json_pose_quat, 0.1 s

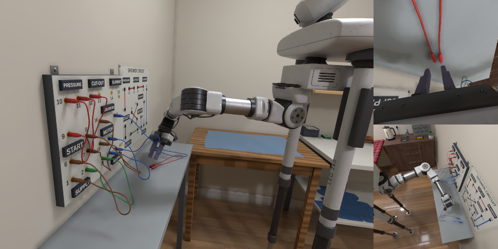R 765 -147 855, 31 50 -81, -85 53 0, 26. Base. Camera 615 773 1247, 0 -97 -24, -100 -1 6
{"arm": {"position": [0.765, -0.147, 0.855], "rotation": [0.268, -0.461, 0.833, 0.149], "gripper": 0.026}, "base": [0.000, 0.000, 0.000]}

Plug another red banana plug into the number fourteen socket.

{"arm": {"position": [0.766, -0.147, 0.844], "gripper": 0.017}}
